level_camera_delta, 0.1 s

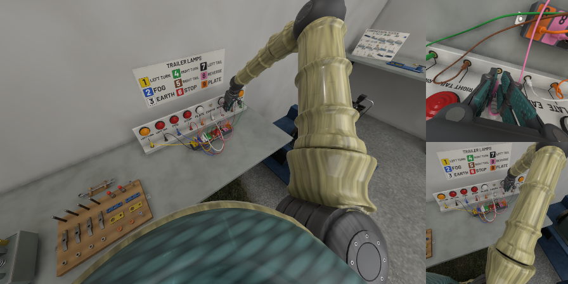R 101 628 882, -19 95 26, -84 -2 -54, 11. Base. Head -26 49. Camera 746, 0 76 66, 100 0 0

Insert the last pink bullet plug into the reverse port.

R497521507502497499489 B500500500 E501500
